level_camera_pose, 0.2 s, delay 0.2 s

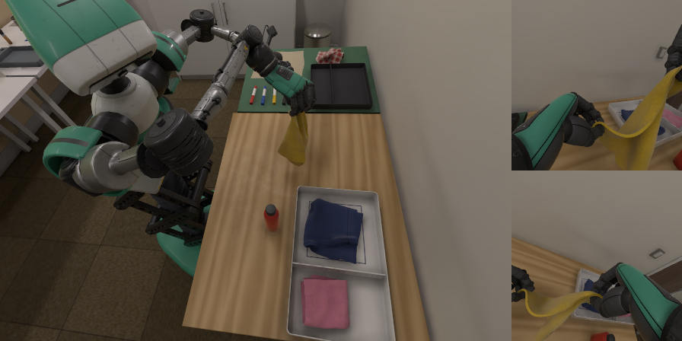R 63 518 578, 10 100 -2, 89 -9 -44, 0, tips 15 42 123, 21 56 125, 4 57 125, -13 51 122, -27 53 109. L 105 642 699, 0 66 -75, -97 19 17, 0, tips 16 -41 124, 22 -56 125, 4 -54 124, -13 -51 122, -27 -52 110. Base. Camera 876, -8 82 57, 99 10 0
R516630394510600498589491456000t500500500i500500500m500500500r500500500l500500500 L526660425500566425403519517000t500500500i500500500m500500500r500500500l500500500 B500500500

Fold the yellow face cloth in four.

R513632395510600498593490463000t501509497i499492497m500499500r500501500 L524658429490577437405511529000t500484494i499510496m501502499
